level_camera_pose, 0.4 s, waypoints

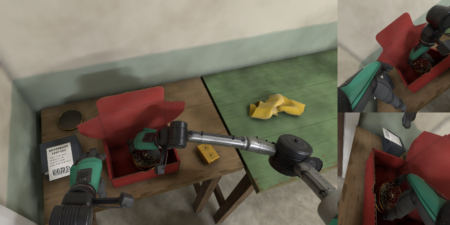R -47 810 382, 3 100 6, -94 1 33, 85, tips 15 -4 124, 23 96 126, 6 97 125, -10 43 56, -22 41 51. L -155 682 254, 5 97 22, 17 21 -96, 96, tips 15 12 123, 21 -106 124, 4 -106 125, -13 -107 122, -28 -104 102. Base. Camera 851, 3 82 57, 100 -4 0
R488702345503600506406501533085t500500500i500500500m500500500r500500500l500500500 L461670314505597522517521404096t500500500i500500500m500500500r500500500l500500500 B500500500

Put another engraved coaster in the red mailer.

R488706345503600506406501533071t502520502i499489501m500491500 L461670313
